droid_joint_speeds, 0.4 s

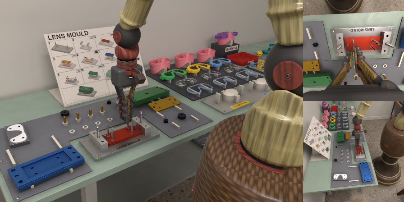R joints 20 17 35 102 0 26 10, 491 -169 72, 0 0 -100, 51 86 0, 4. Torso joints 239. Base. Camera 108 604 573, 32 -83 -46, -93 -38 4

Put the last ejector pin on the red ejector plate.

[0.00, 0.01, 0.01, -0.01, 0.00, -0.01, 0.00, 1.00, 0.000, 0.000, 0.000, 0.000]
